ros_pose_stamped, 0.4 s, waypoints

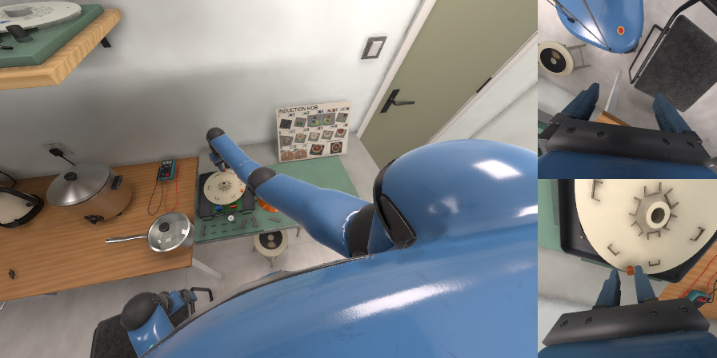R 710 -86 901, 11 2 -99, -23 97 0, 28. L 221 248 861, 0 0 -100, -20 98 0, 94. Base. Camera 95 -32 1620, 51 -26 -82, -45 -89 0
right_pose: {position: {x: 0.7104, y: -0.0862, z: 0.9006}, orientation: {x: -0.114, y: 0.992, z: 0.006, w: 0.058}}
right_gripper: {position: 0.0276}
left_pose: {position: {x: 0.2210, y: 0.2484, z: 0.8608}, orientation: {x: 0.100, y: -0.995, z: 0.001, w: 0.002}}
left_gripper: {position: 0.0940}
base: {forward: 0.0000, left: 0.0000, turn_left: 0.000}

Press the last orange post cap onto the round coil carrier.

right_pose: {position: {x: 0.6069, y: -0.2050, z: 0.9047}, orientation: {x: -0.115, y: 0.993, z: 0.002, w: 0.041}}
left_pose: {position: {x: 0.2207, y: 0.2481, z: 0.8610}, orientation: {x: 0.100, y: -0.995, z: 0.001, w: 0.001}}
base: {forward: -0.0002, left: 0.0000, turn_left: 0.000}
